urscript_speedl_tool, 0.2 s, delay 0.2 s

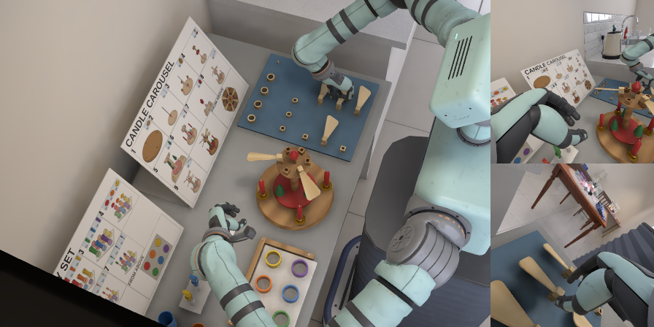R 144 1595 1021, -3 100 -6, 92 0 -38, 14, tips 13 20 105, 13 58 106, 6 36 62. L -121 1385 582, 50 79 36, 59 -1 -81, 16, tips 13 -25 105, 18 -54 105, 3 -53 105. Base. Camera 2453, -7 89 46, 100 8 0

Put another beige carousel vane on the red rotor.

speedl(in_tool([-0.003, 0.001, 0.032, 0.00, 0.00, 0.00]), a=5) # right
rq_move(210) # right
set_thumb([0.000, 0.000, 0.000]) # right
set_index([0.000, 0.000, 0.000]) # right
set_middle([0.000, 0.000, 0.000]) # right
speedl(in_tool([0.000, 0.000, 0.000, 0.00, 0.00, 0.00]), a=5) # left
rq_move(203) # left
set_thumb([0.000, 0.000, 0.000]) # left
set_index([0.000, 0.000, 0.000]) # left
set_middle([0.000, 0.000, 0.000]) # left
set_base([0.000, 0.000, 0.00])
